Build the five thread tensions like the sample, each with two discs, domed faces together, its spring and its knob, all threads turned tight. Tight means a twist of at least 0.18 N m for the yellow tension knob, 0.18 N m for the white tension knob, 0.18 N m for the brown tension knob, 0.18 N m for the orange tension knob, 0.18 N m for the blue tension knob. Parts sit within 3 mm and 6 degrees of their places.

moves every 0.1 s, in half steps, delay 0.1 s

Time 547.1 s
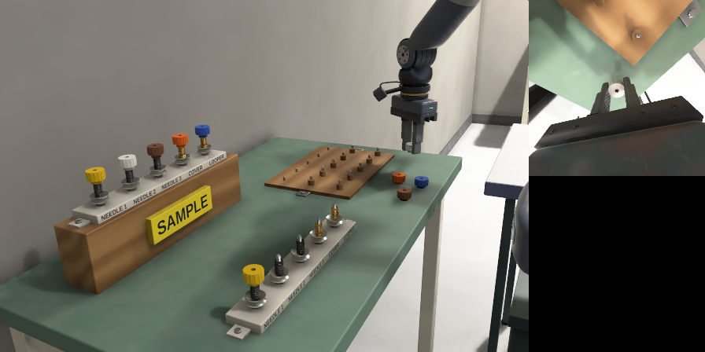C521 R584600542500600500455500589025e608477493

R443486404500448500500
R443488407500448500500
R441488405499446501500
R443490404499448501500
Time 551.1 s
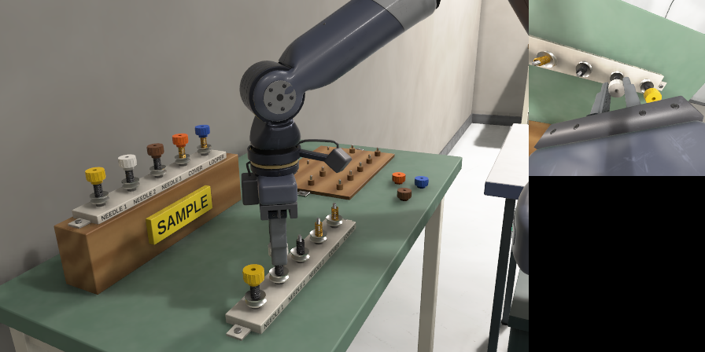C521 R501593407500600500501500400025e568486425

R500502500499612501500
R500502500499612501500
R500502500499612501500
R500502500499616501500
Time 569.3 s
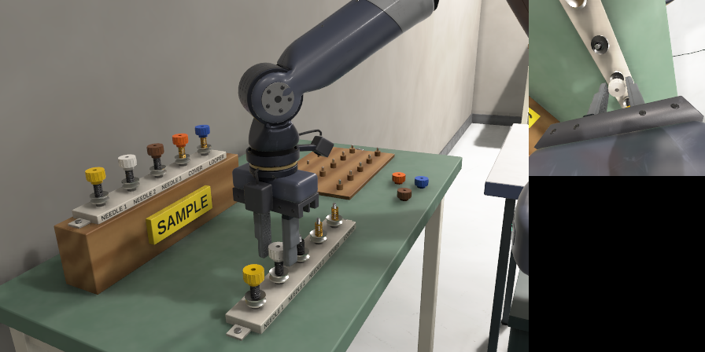C521 R501594407500600500584500446033e568486425

R503498500500388500500
R503498500500386500500
R501498501500388500500
R501498501500388500500
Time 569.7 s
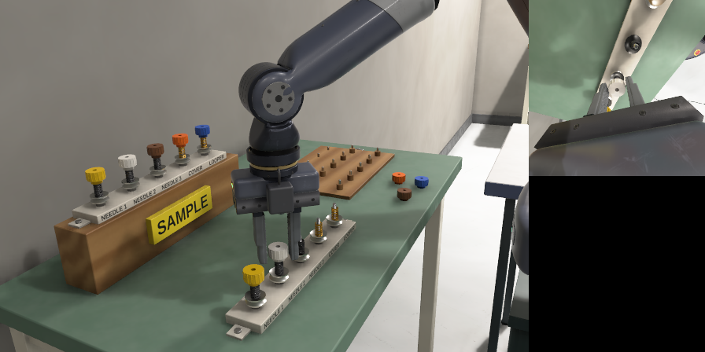C521 R501594407500600500596500527033e568486425

R501498501500386500500
R501498501500386500500
R501500501500388500500
R503500500501388501500
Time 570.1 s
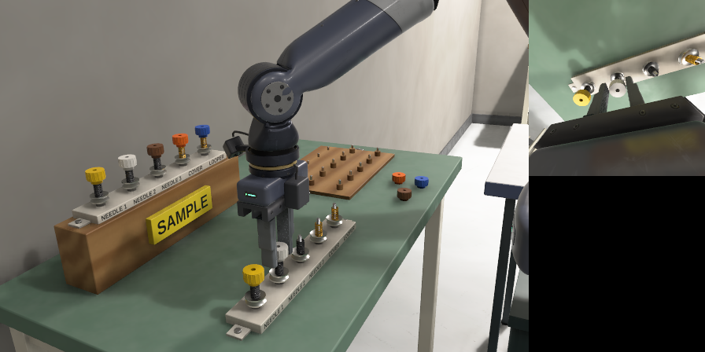C521 R501594407501600500544500590033e568486425

R503498500501388501500
R503496500500388500500
R503498503500386500500
R501498501500388500500
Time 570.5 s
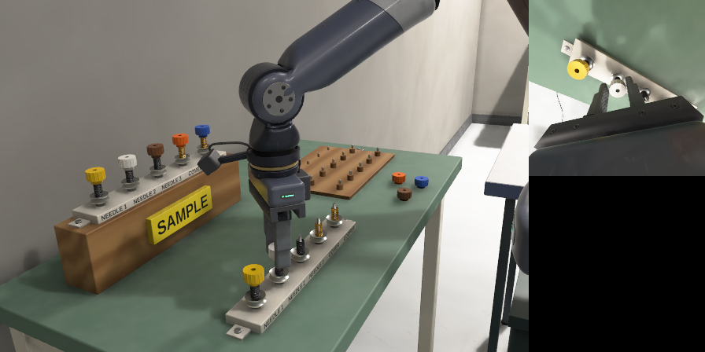C521 R501594407500600500463500593033e568486424

R501498501500388500500
R501500501500388500500
R501500501501388501500
R501498501501388501500
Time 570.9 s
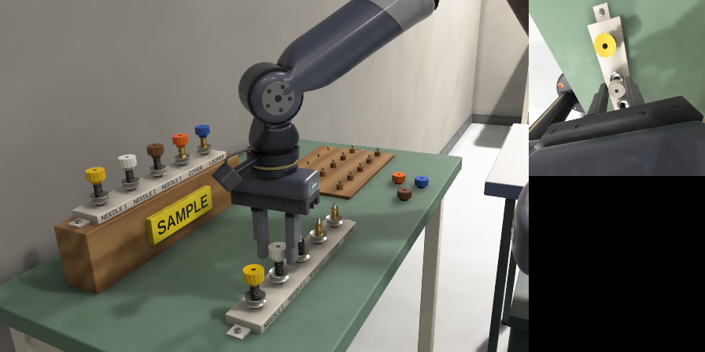C521 R501594407500600500406500535033e568486425

R503498500500386500500
R503498500500386500500
R501498501500396500500
R501498501501434501500
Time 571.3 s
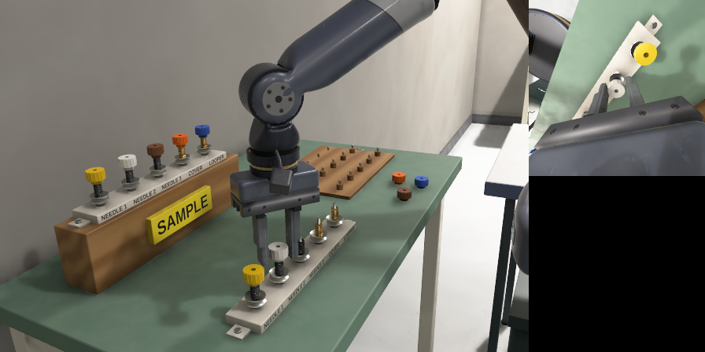C521 R501594407500600500411500454033e568486425

hold
R503498500500496500500
R503498500500500500486
hold
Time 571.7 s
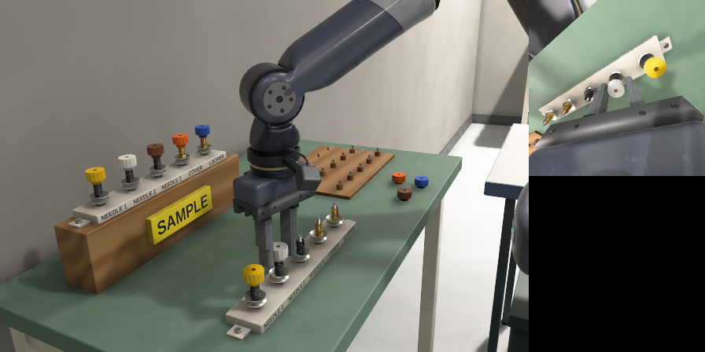C521 R501594407500600500429500430033e568486424

R501498501
R500498500
hold
R500498500500500500493
R500498500500500500504
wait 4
R500498500500546500500
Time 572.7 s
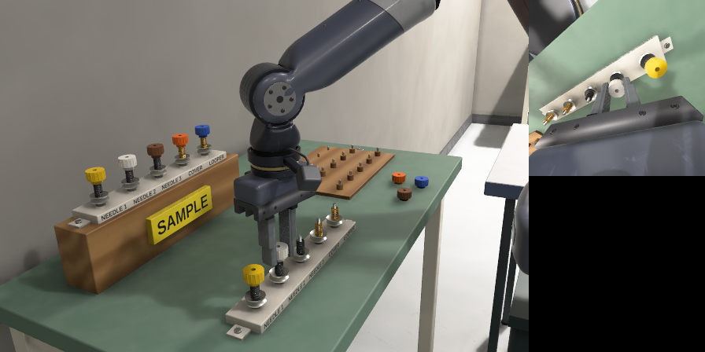C521 R501594407500600500429500430025e568486424

R500498500499594501500
R500498500499612501500
R500498500499612501500
R500498500499614501500
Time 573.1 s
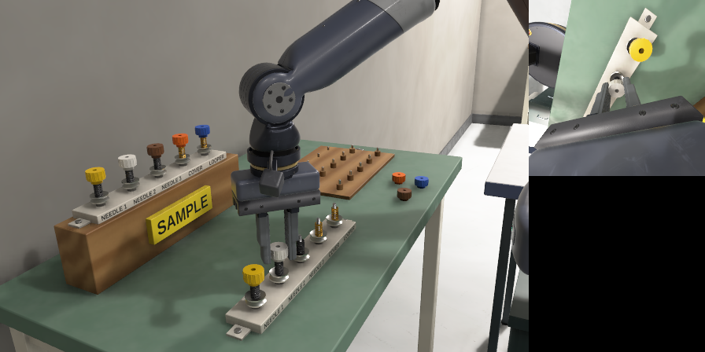C521 R501594407500600501401500487025e568486424

R500498500499612501500
R500498500499614501500
R500498500499614501500
R500498500499612501500
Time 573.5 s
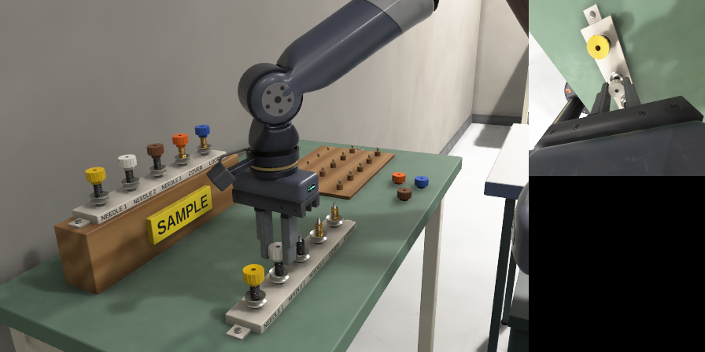C521 R501594407501600500424500565025e568486424

R500498500499612501500
R500498500500612503500
R500498500500612503500
R501498499499612501500
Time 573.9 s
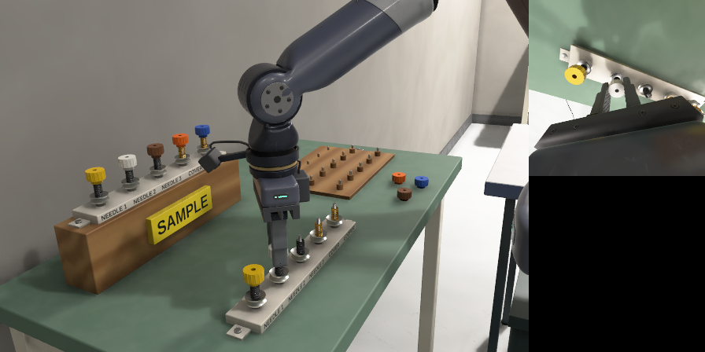C521 R501594407501600500497500600025e568486425

R501498499499612501500
R501498499499614501500
R501498499499614501500
R501498499499612501500
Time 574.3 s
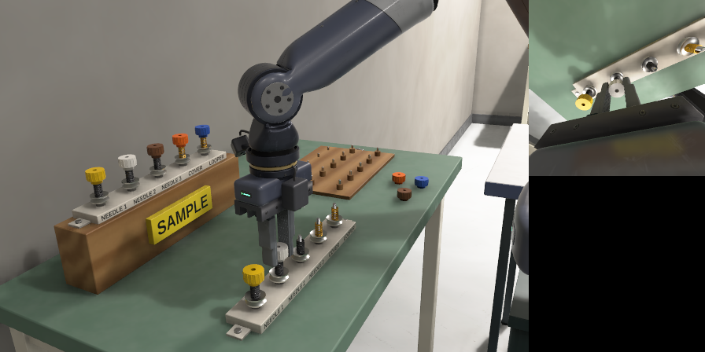C521 R501594407501600500572500569025e568486425

R501498499499612501500
R501498499501612501500
R501498499501614501500
R501498499499614501500
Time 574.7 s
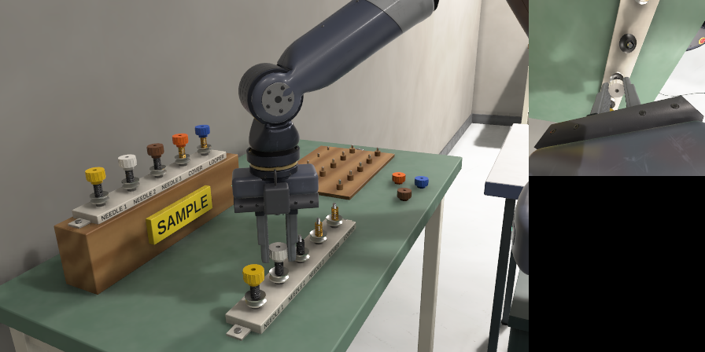C521 R501594407501600500600499493025e568486425

R501498499499612501500
R500498500499612501500
R500498500499606501500
R500498500500566503500
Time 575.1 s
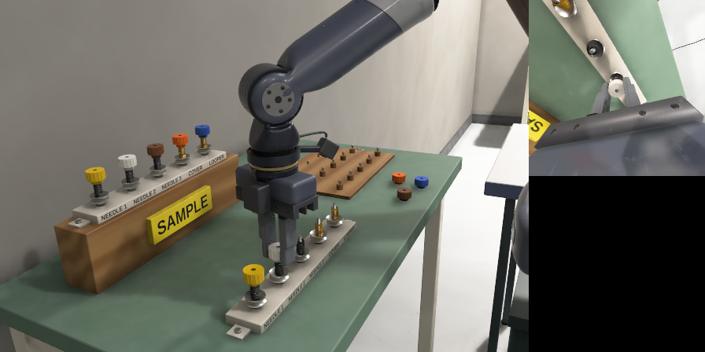C521 R501594407501600500562500421025e568486425

R500498500500524503500
hold
hold
R500498500499498501510
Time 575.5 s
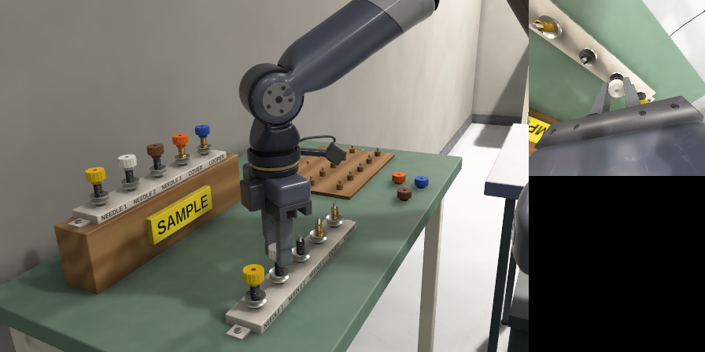C521 R501594407500600500545500410025e568486425

R500498500499498501508
hold
R503498500501500501500
R503498500501492501500
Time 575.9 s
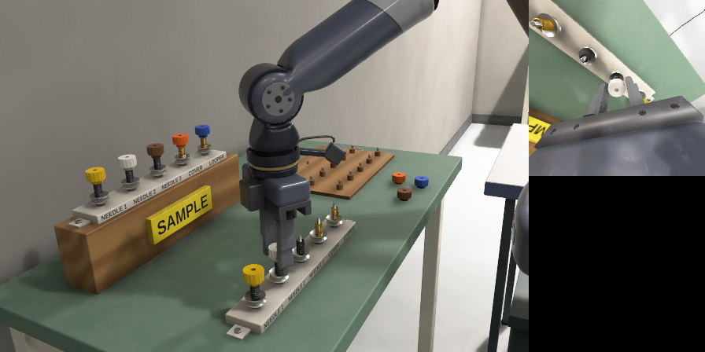C521 R501594407500600500545500411033e568486425

R503498500500454500500
R501498501500412500500
R501498501500392500500
R501498501500388500500
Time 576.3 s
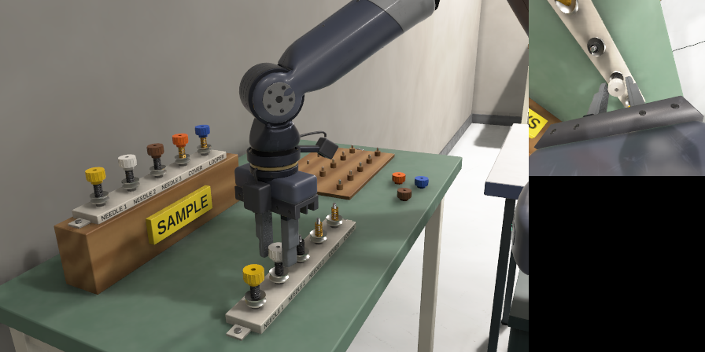C521 R501594407500600500578500438033e568486425

R501500501500388500500
R501500501500388500500
R503498500500386500500
R503498500500388500500
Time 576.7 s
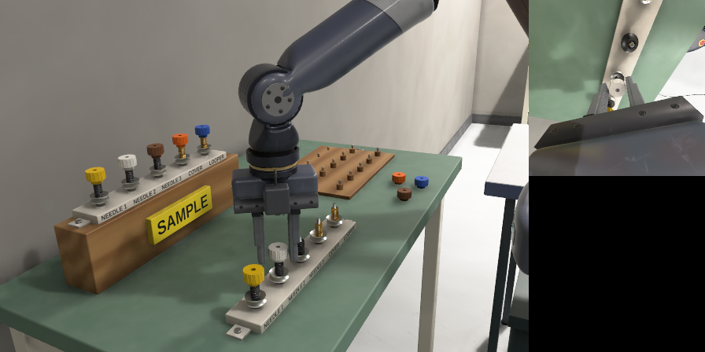C521 R501594407500600500599500517033e568486425

R503498500501388501500
R501498501501388501500
R501498501500388500500
R503498503500390500500
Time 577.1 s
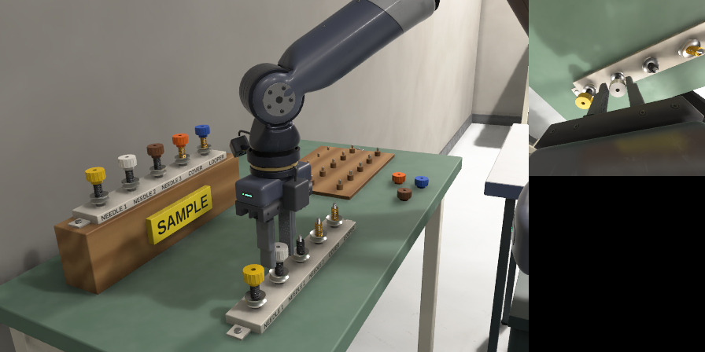C521 R501594407500600500554500584033e568486424

R501498501500388500500
R501498501501388499500
R503500500501386499500
R503498500500388500500
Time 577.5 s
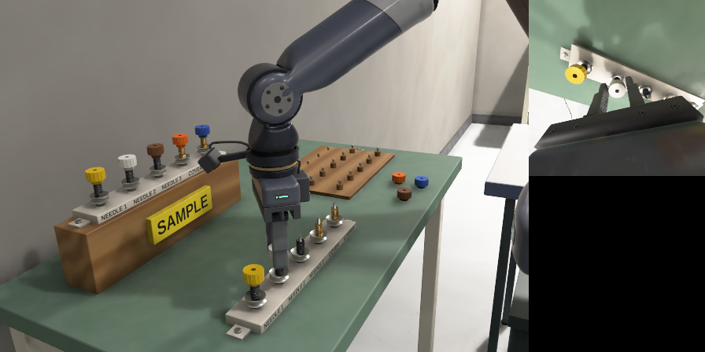C521 R501594407501600500474500597033e568486425

R501498501500386500500
R501498501500388500500
R501498501500388500500
R503498500500388500500
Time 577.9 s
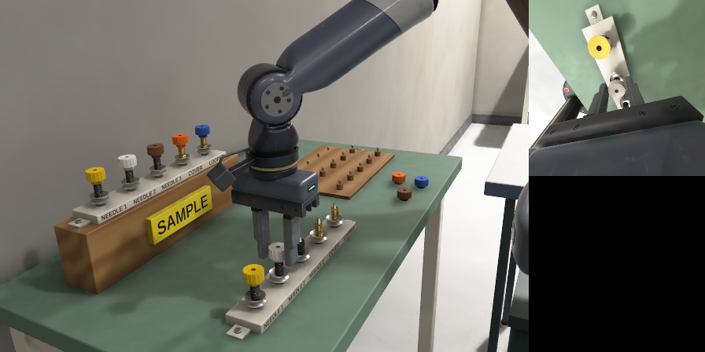C521 R501594407501600500411501546033e568486424

R501498501500388500500
R501498501500388500500
R501498501499388501500
R503498500499394501500
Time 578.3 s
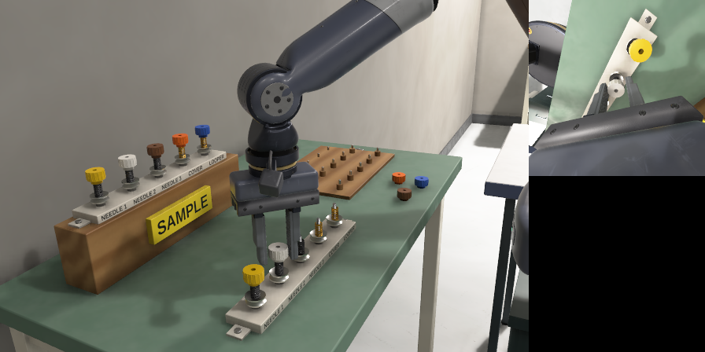C521 R501594407501600500407501464033e568486424

R503498500501434501500
hold
hold
R503498503500500500486
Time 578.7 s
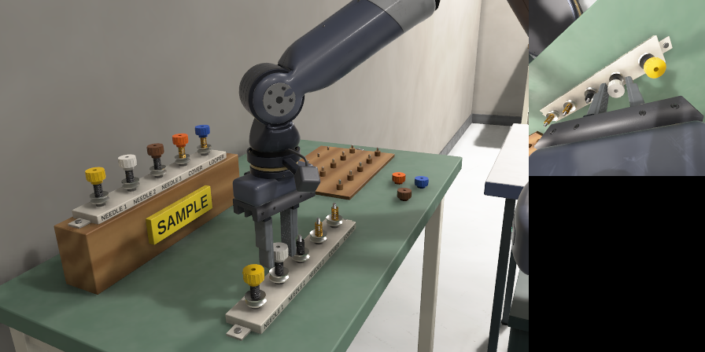C521 R501594407500600501428500431033e568486424

hold
hold
hold
hold
R500498500499500501493
R500498500499500501504
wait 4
R500500500499546501500
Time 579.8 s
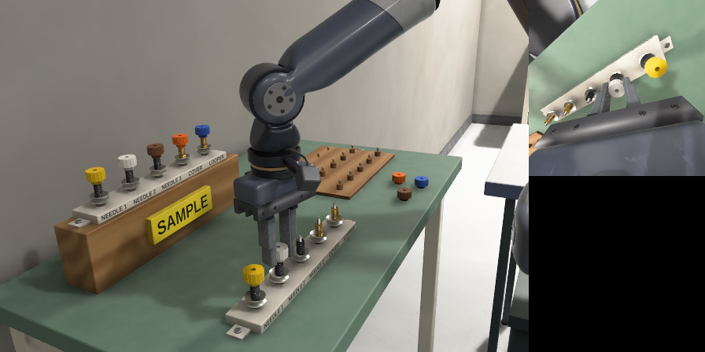C521 R501594407500600500428500431025e568486424

R500500500499590501500
R500500500499608501500
R500500500499608501500
R500500500499610501500
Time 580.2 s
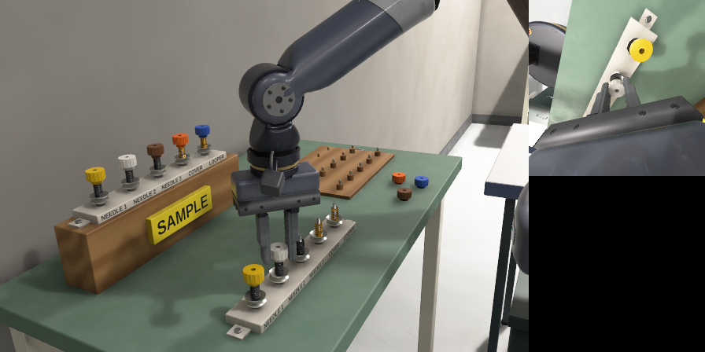C521 R501594407500600501401500486025e568486424

R500500500499608501500
R500500500499608501500
R501500501499608501500
R501500501499608501500
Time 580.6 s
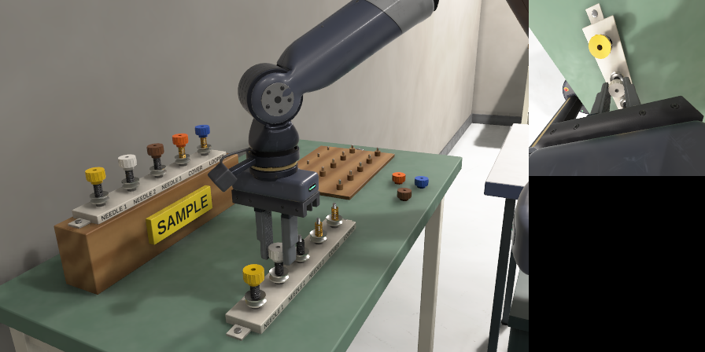C521 R501594407501600500421500561025e568486424

R501500501499610501500
R501500501500610500500
R501500499500608500500
R501500499500608500500
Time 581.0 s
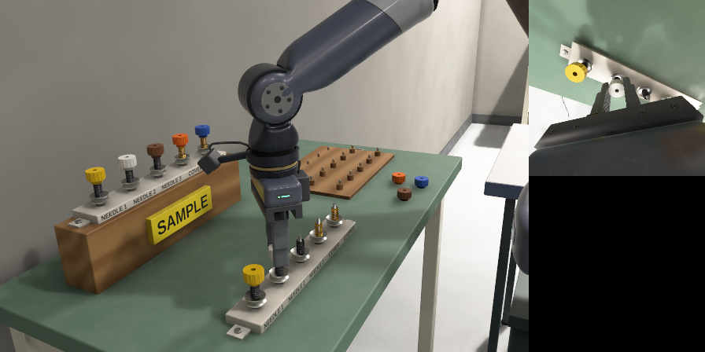C521 R501594407501600500490500600025e568486425

R501498499500608500500
R501500499500608500500
R501500499500608500500
R501500499500608500500
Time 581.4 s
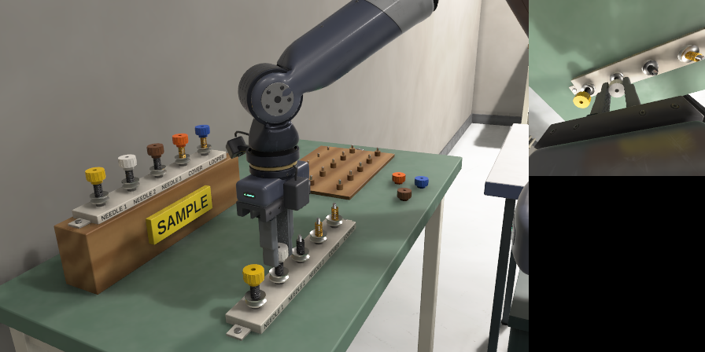C521 R501594407501600500565500576025e568486425

R501500499500610500500
R501500499500608500500
R501500499500608500500
R501500499499608501500
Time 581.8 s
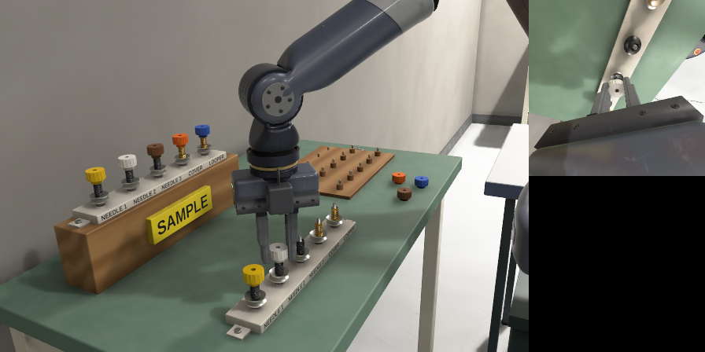C521 R501594407501600500600499506025e568486425

R501500499499610501500
R500500500500612500500
R501498501500604500490
R501498501501564501490
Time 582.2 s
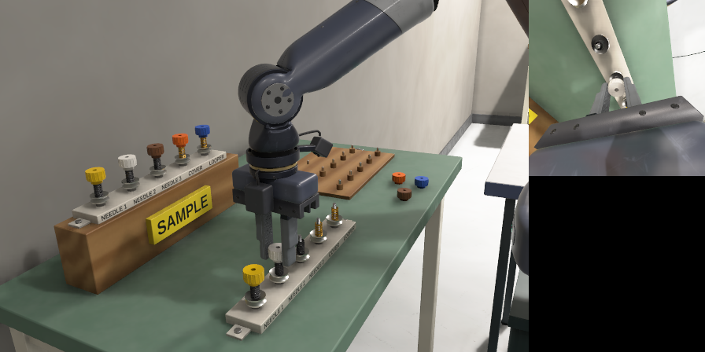C521 R501594407500600500574500432027e568486425

R503498500500524500493
hold
hold
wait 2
R501498501499506501500
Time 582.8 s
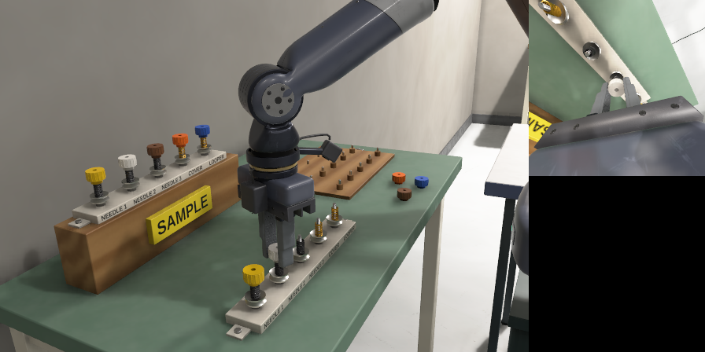C521 R501594407500600500560500420025e568486424

R501498501499508501500
R501498501500508500500
hold
hold
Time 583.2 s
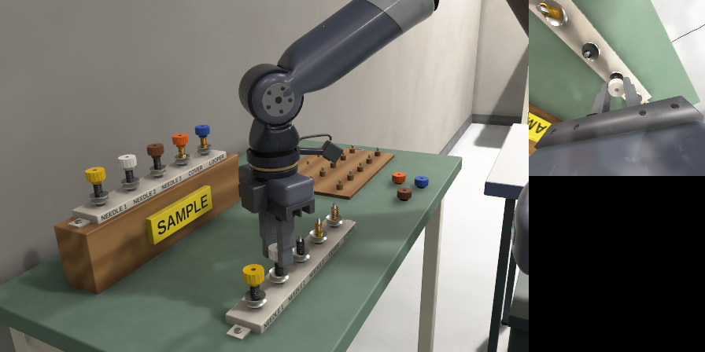C521 R501594407500600500557500418025e568486425

hold
hold
R503498503
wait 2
R503498503500502500510
R503498503500502500508
hold
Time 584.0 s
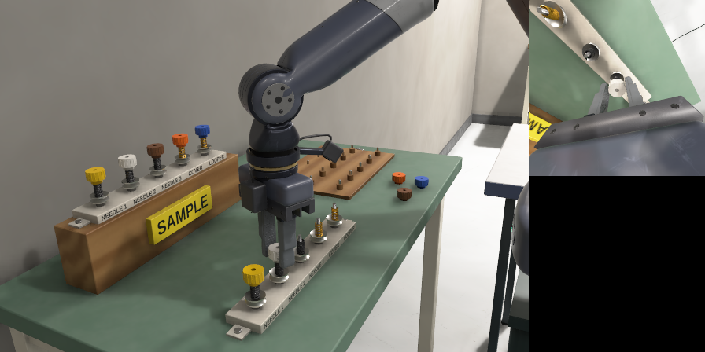C521 R501594407500600500557500418035e568486425

hold
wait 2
R501480501
R503460503500494500500
R510440510500470500500
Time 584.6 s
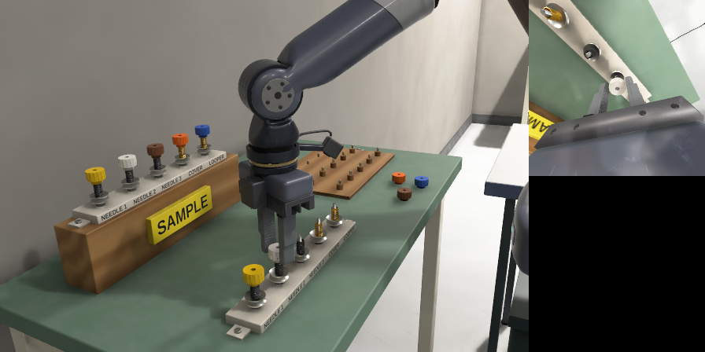C521 R501591407500600500557500418033e569485425

R520434522500442500500
R539444543500430500500
R557464565500428500500
R565488576500428500500
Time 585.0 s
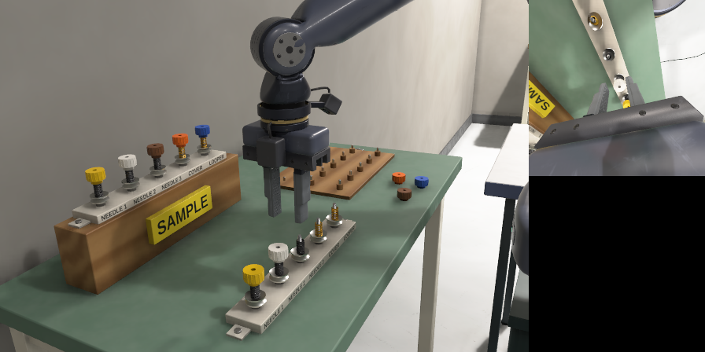C521 R507580414500600500585500448033e576478428

R568504579500428500500
R568512576500428500500
R567514578501428499500
R567516578503428500500
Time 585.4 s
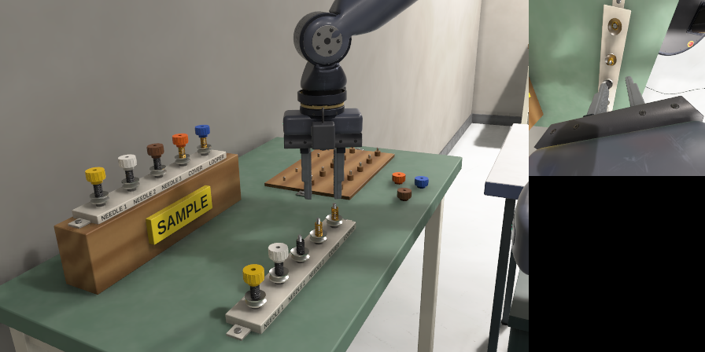C521 R521581431500600499600500499033e586470436

R568516579500426500500
R568514579500426500500
R568514579501428499500
R567516578503428500500
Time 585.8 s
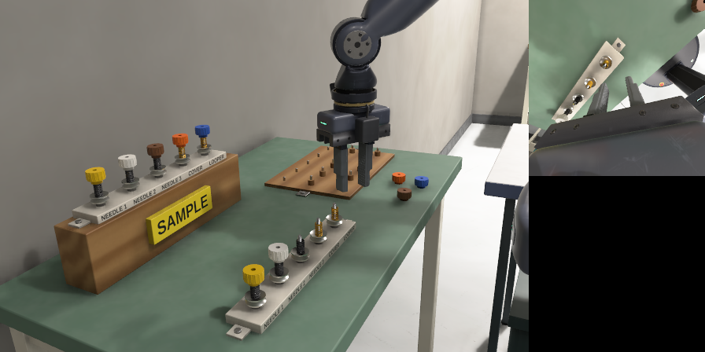C521 R535584448500600499586501551033e594465443

R568516579503428500500
R568514579501426499500
R568516579501426499500
R567518578501426499500
